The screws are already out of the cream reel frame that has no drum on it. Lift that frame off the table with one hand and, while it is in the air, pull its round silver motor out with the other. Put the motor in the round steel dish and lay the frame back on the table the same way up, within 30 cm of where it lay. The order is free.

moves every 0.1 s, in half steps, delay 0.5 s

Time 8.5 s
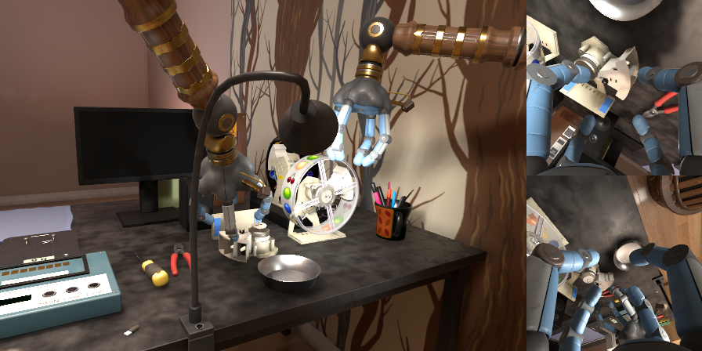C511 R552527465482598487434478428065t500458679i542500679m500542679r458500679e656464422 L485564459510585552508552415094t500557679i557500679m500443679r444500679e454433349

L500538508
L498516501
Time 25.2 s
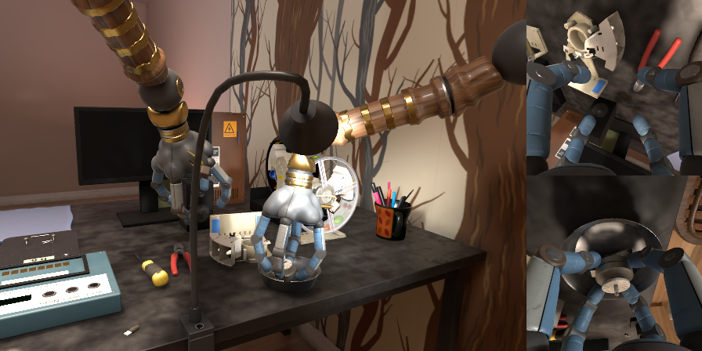C511 R514586437487598486470483406049t500461678i538501679m499530675r465501678e613473412 L464555459516588545486547413094t500557678i557500679m500443679r444500678e447434341

Rt500499501r494500502
R502490499t500501500r494500502
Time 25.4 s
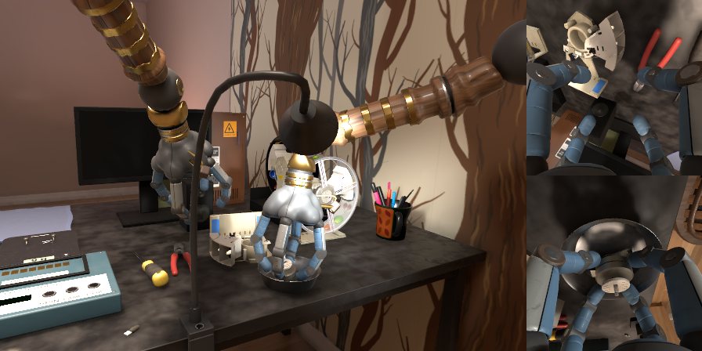C511 R514586437487598486470483406051t500460678i539501679m499531675r464501678e613473412 L463555459516588545486547413094t500557678i557500679m500443679r444500678e447434341

R502476499t500502500m500504501r493499502
R504456499i500500501m500502501
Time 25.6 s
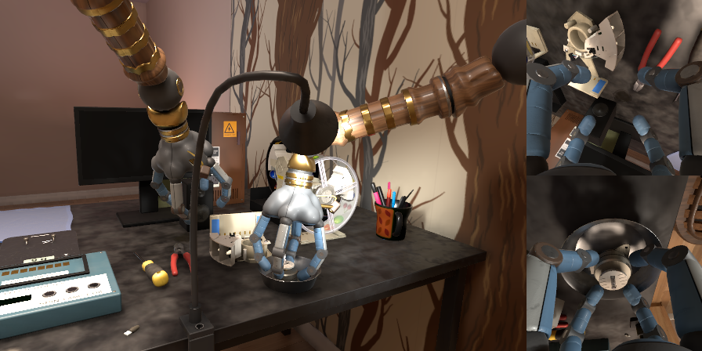C511 R514585437487598486470483406061t500456678i543501678m499537676r461500677e613473412 L463555459516588545486547413094t500557678i557500679m500443679r444500678e447434341

R506434500r499500500
R508422502i499500500r502500500
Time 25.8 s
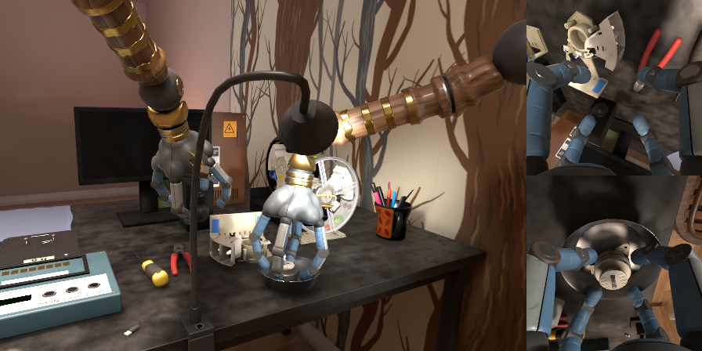C511 R514585437487598486470483406069t500454678i545500678m500542678r459500677e614473412 L464555459516588545486547413094t500557678i557500679m500443679r444500678e447434341

R511416504m500499500e525480527
R516422503e523478526
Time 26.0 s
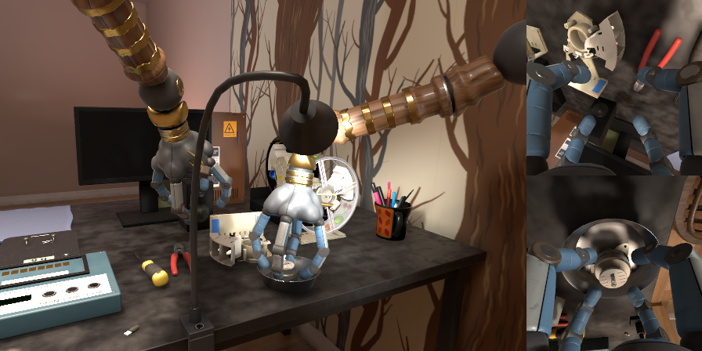C511 R514583437487598486470483406070t500455679i546500678m500544679r455500679e615473413 L463555459516588545486547413094t500557678i557500679m500443679r444500678e447434341

R518436503e519484520
R514458502e509488513
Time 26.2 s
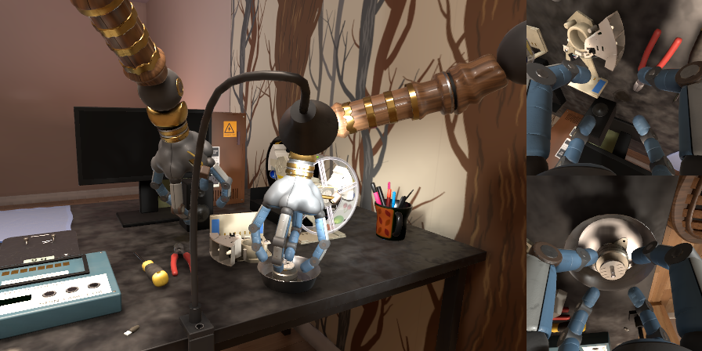C511 R515578437487598487470483406070t500455679i546500679m500545679r453500679e616473413 L463555459516588545486547413094t500557678i557500679m500443679r444500678e447434341

R506482500
hold
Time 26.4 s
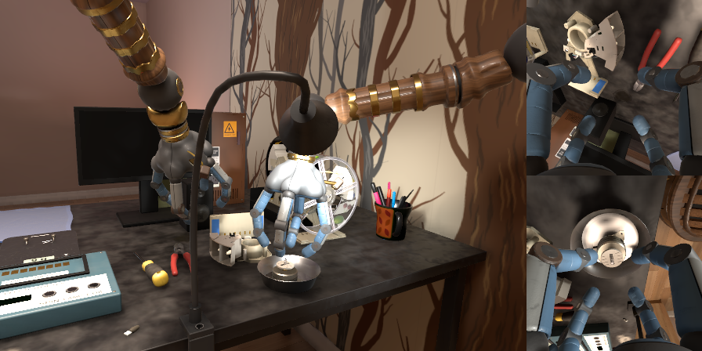C511 R515570437486598487470483406070t500455679i545500679m500545679r454500679e620472415 L463555459516588545486547413094t500557678i557500679m500443679r444500678e447434341

hold
hold
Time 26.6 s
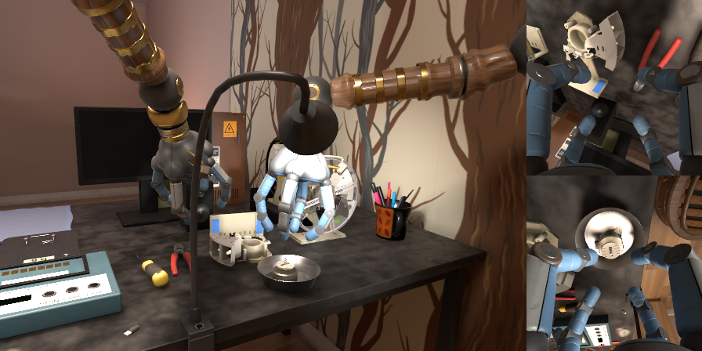C511 R517562438486598487470484406070t500455679i545500679m500545679r455500679e624470418 L464555459516588545486547413094t500557678i557500679m500443679r444500678e447434341

hold
hold
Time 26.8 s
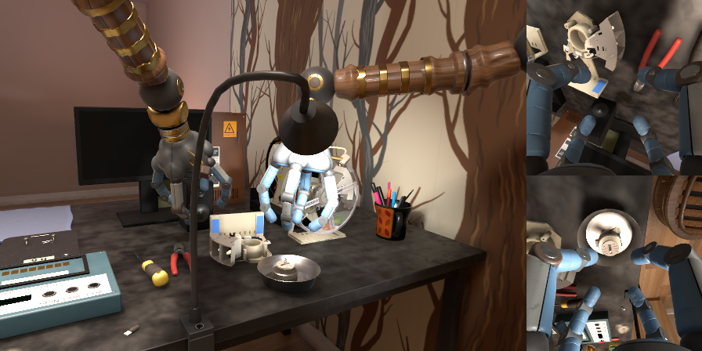C511 R518558438486598487470483406070t500455679i545500679m500545679r455500679e627469419 L464555459516588545486547413094t500557678i557500679m500443679r444500678e447434341

hold
R502498499
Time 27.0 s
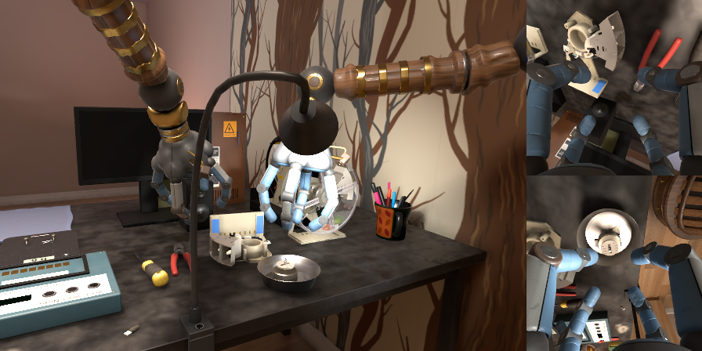C511 R518558438487598487470483406070t500455679i545500679m500545679r455500679e627469419 L464555459516588545486547413094t500557678i557500679m500443679r444500678e447434341

hold
hold
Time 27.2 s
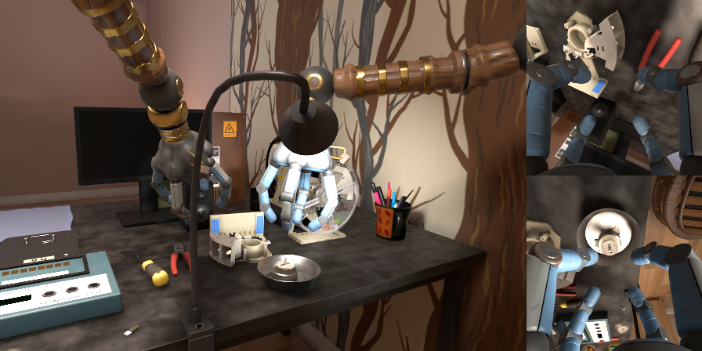C511 R518558438487598486470483406070t500455679i545500679m500545679r455500679e627469419 L463555459516588545486547413094t500557678i557500679m500443679r444500678e447434341

hold
hold
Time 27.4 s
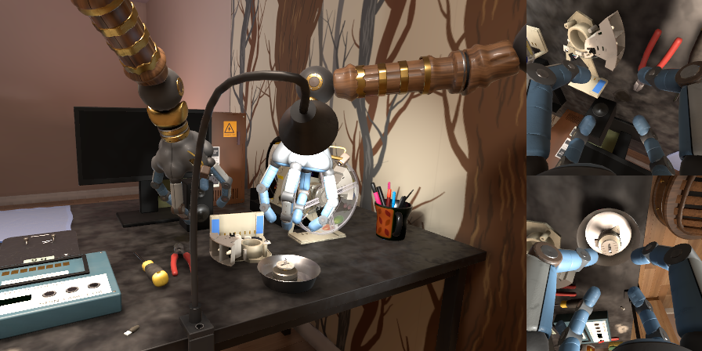C511 R518558438487598486470483406070t500455679i545500679m500545679r455500679e627469419 L464555459516588545486547413094t500557678i557500679m500443679r444500678e447434341

hold
hold
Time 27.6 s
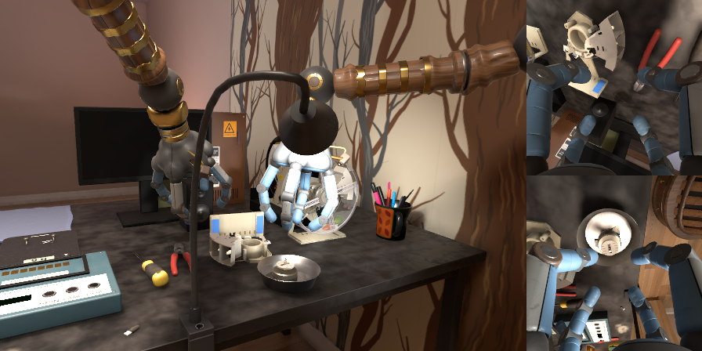C511 R518558438487598486470483406070t500455679i545500679m500545679r455500679e627469419 L464555459516588545486547413094t500557678i557500679m500443679r444500678e447434341

hold
hold
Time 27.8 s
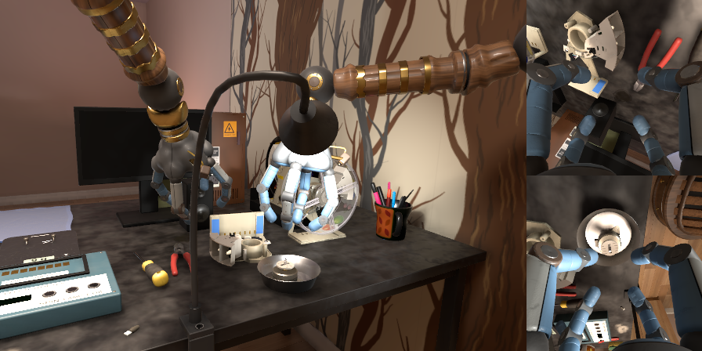C511 R518558438487598486470483406070t500455679i545500679m500545679r455500679e627469419 L463555459516588545486547413094t500557678i557500679m500443679r444500678e447434341

done
